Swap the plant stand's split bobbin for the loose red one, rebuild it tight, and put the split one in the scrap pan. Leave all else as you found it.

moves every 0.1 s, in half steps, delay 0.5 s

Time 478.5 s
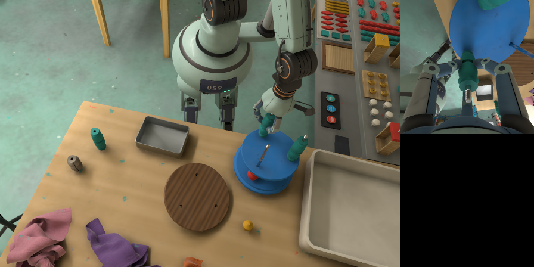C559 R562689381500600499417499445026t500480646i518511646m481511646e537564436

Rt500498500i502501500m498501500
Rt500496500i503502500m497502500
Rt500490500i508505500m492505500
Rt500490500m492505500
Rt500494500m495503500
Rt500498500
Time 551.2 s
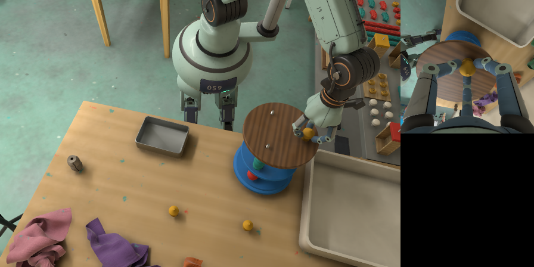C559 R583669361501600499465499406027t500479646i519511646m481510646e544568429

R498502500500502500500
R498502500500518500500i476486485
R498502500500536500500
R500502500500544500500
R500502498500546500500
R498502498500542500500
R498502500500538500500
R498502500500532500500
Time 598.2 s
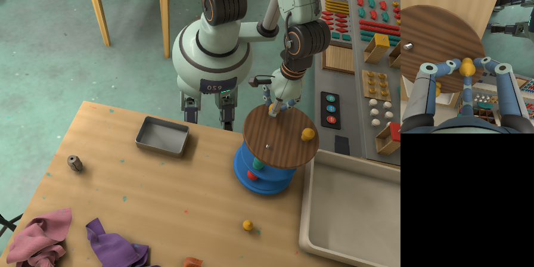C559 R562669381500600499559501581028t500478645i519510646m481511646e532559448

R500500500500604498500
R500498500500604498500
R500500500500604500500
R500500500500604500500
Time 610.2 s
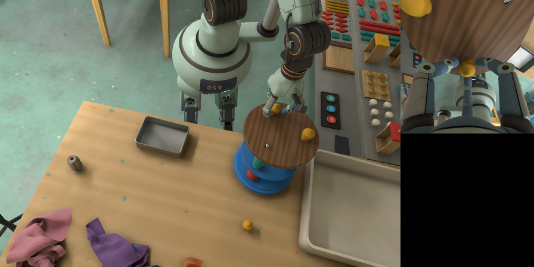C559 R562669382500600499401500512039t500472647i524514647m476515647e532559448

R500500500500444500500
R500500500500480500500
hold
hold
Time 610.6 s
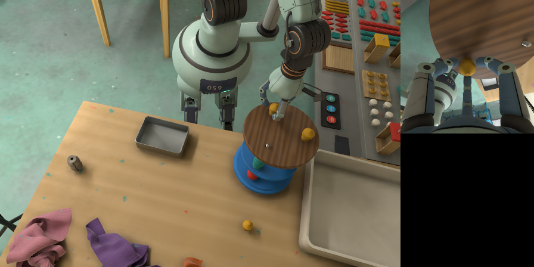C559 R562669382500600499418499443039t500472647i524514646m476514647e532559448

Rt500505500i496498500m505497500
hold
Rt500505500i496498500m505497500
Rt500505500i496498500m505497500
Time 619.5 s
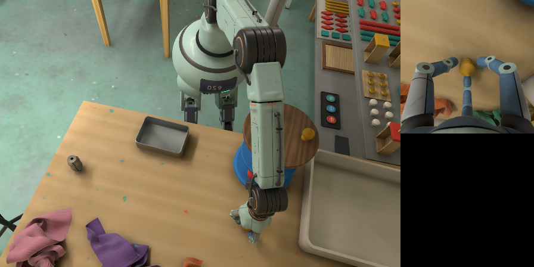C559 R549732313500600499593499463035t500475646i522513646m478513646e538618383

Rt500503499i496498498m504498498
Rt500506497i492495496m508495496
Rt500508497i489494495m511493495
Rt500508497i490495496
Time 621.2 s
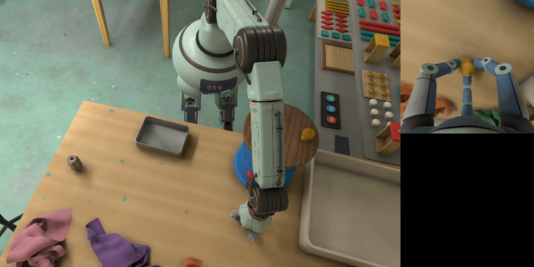C559 R549728313499600498594500465028t500478646i519511646m481511646e538614385

R505400523500434500500t500507497i491495496m510494496
R506398531500430498500
R507398537502428500500t500508497
R506406543500428500500
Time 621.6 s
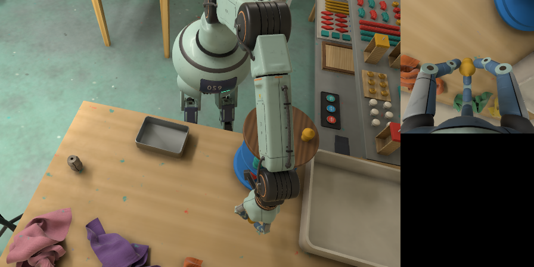C559 R549707315500600498600500499028t500478646i519511646m481511646e537600392

R509410552500428500500
R509416564500432500500
R510424572500434500500
R511440580500440500500
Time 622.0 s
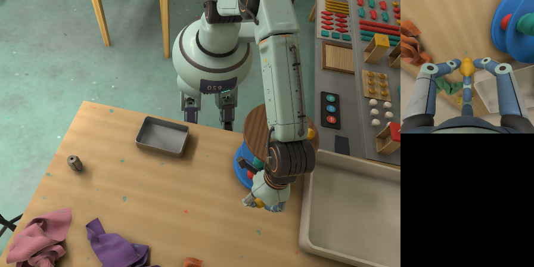C559 R550684321501600498588500548027t500478646i519511646m482511646e536587402

R512458586502446500500
R512488576502458500500
R508514558500468500500
R504530531502480500500t500506497i493496497m508494496
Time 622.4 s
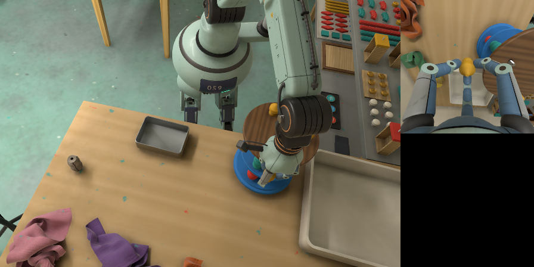C559 R552665333501600497552502586027t500479646i519511646m482511646e535573417

R502532512502492500500t500505498i494497498m506495497
R502522502i495497498
hold
hold
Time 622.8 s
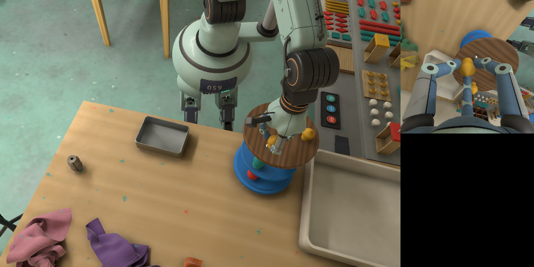C559 R554659350502600498517502599027t500479646i519511646m482511646e534565431

R500500500500498500500
hold
hold
R498502500
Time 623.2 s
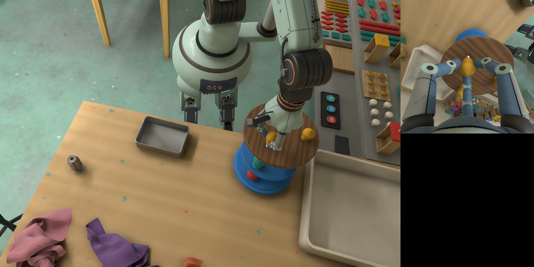C559 R555664353501600498511502599027t500478646i519511646m481511646e534565431

R496504499
R496504499
hold
hold
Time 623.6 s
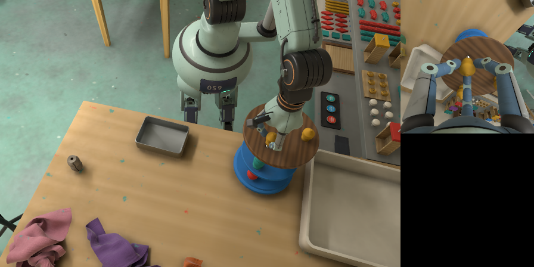C559 R555664353501600498510502600027t500478646i519511646m481511646e534565431

hold
hold
R500502502
R500504502
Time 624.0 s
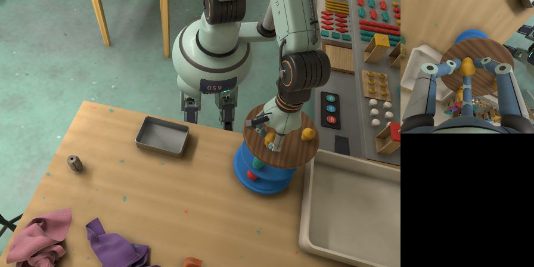C559 R554665353501600498510502599027t500478646i519511646m481511646e534566430

R500506500
R500508500
R500508500
hold
R500502500
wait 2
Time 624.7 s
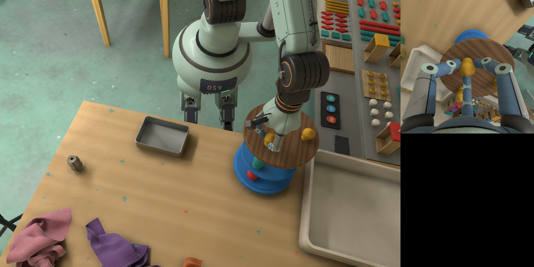C559 R554666353501600498510502599027t500478646i519511646m481511646e534566430

R500502500
R500504500
R500506500
R500506500500508500500
R500504500500550500500
R500502500502592498500
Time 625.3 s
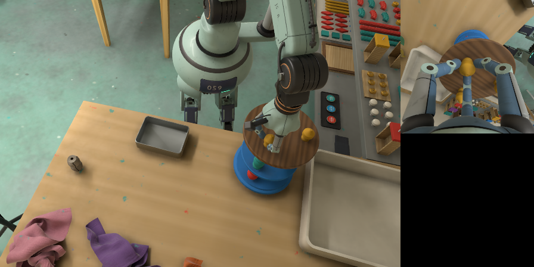C559 R554667353501600498510502599027t500478646i519511646m481511646e534566430

R500500500502610498500t500507497i493496497m508494496
R498500500502616498500t500508497i492496497m509494496
R500500500502614500500m510493495
R500500500502618500500
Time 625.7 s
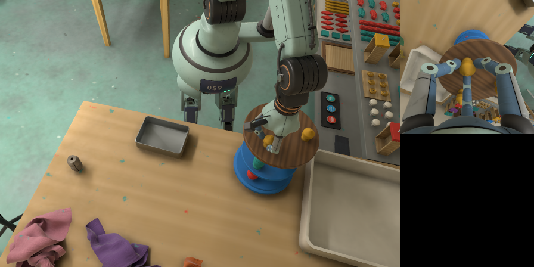C559 R554668353501600498518501598028t500478646i519511646m481511646e534566429

R500500500502616498500
R500500502502616498500
R500500502502614498500
R500500500502616498500
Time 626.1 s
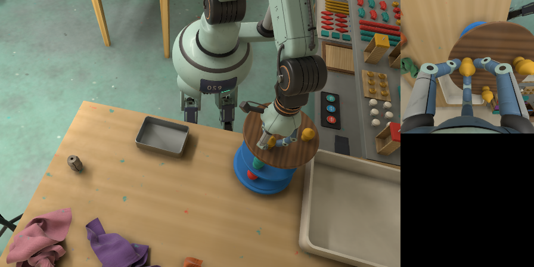C559 R554668353502600498584499554027t500479646i519511646m481511646e534566429

R500500500502614498500
R500500500502616498500
R500500500502614498500
R500500500502616498500
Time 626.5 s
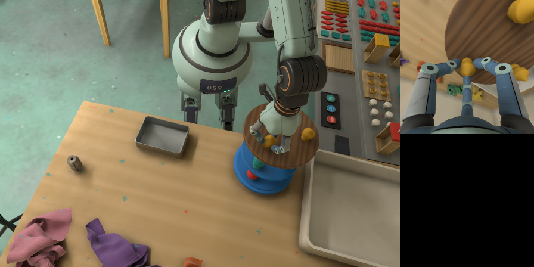C559 R554668353502600498595498470027t500479646i519511646m482511646e534566429

R500500500502616500500
R500500500502616500500
R500500500502616498500i491496496m509493496
R500500500500614498500
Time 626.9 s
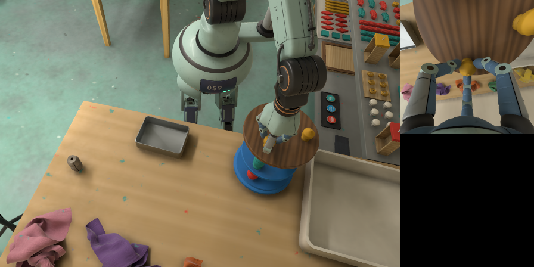C559 R554668353502600498539498408027t500479646i519511646m482511646e534566429

R500500500500614498500
R500500500502614498500
R500500500502614498500
R500500500502614498500
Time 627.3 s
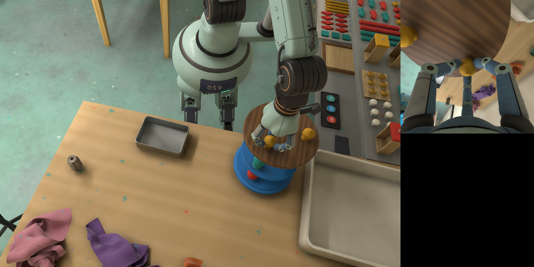C559 R554668353501600499453499412027t500478646i519511646m482511646e534566429

R500500500502616498500
R500500500502606500500
R500500500502568500500
R500500500500524500500
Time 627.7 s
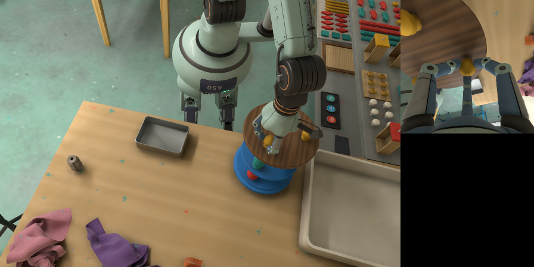C559 R554668353502600498403501478027t500478646i519510646m482511646e534566429

hold
hold
R500500500500498500500t500506498i493498498m506494497
R500500500500496500500t500502499i498499499m502498499
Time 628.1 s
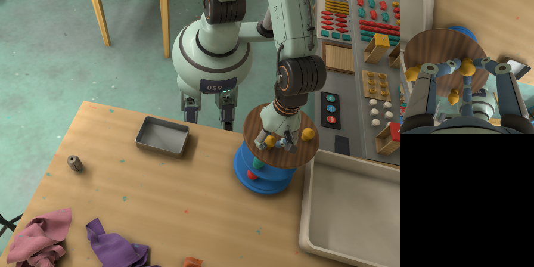C559 R554668353502600498413502550027t500478646i519510646m482511646e534566429

R500500500500492500500t500499500i501500500m499501500
R500500500500482500500t500497500i503501500m497502500
R500500500500452500500t500496500i503502500m497502500
R500500500498420500500
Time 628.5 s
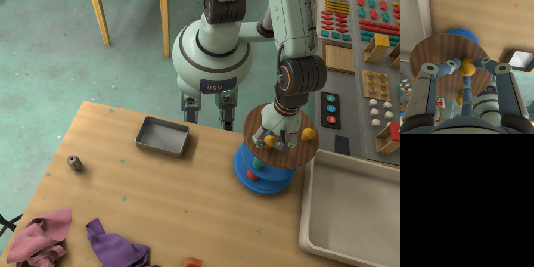C559 R554668353502600498419502559027t500478646i519510646m482511646e534566429

R500500498498402502500i502501500m498502500
R500498500498392502500t500499500i502501500m498501500
R500500500498386500500
R500500500498388500500t500499500
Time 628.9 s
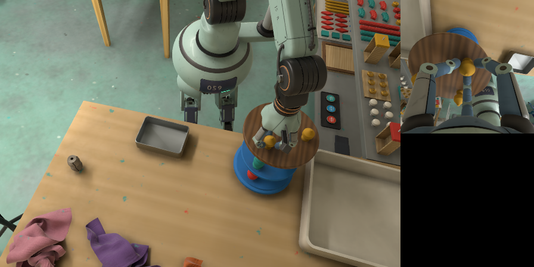C559 R554668353502600498412502548032t500476646i521512646m480512646e534566429

R500500500498388502500
R500500500498384502500
R500500500498386502500
R500500500498386502500
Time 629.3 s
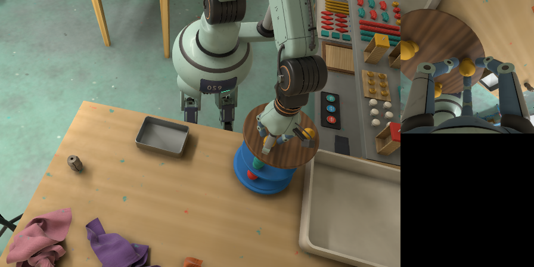C559 R554668353502600498403501474038t500473646i523513646m477513646e534566429

R500500500500388502500
R500500500500388502500
R500500500498388500500
R500500500498386500500
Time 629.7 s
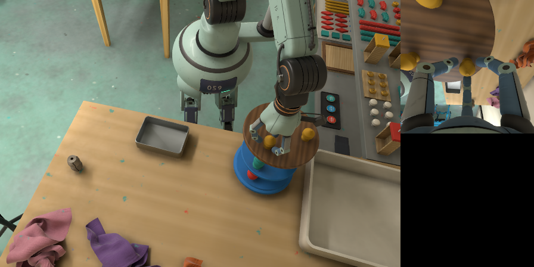C559 R554668353502600498457499410039t500472646i524513646m476514646e534566429

R500500500498388502500
R500500500498386502500
R500500500498388502500
R500500500498386502500
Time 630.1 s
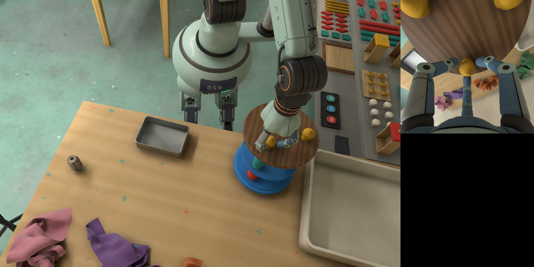C559 R554668353502600498539498408039t500472646i524513646m476514646e534566429

R500500500498386502500
R500500500498384502500
R500500500498386502500
R500500500498386502500
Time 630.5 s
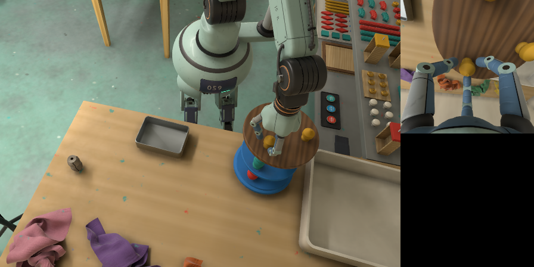C559 R554668353502600498595498469039t500472646i524513646m476514646e534566429

R500500500500388500500
R500500500500394500500
R500500500498432500500
hold
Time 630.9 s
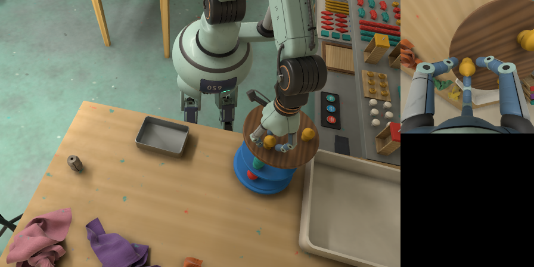C559 R554668353502600498585500552039t500472646i524513646m476514646e534566429

hold
R500500500500500500500
hold
Rt500504500i497498500m504498500
